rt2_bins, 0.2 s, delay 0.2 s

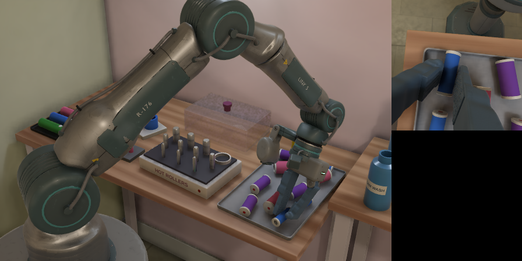R 457 -236 37, -49 9 -87, 18 98 0, 20. Base. Camera -367 -624 780, 68 53 -51, 60 -80 -2

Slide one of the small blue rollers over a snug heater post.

0 128 140 149 115 116 117 255 128 128 128
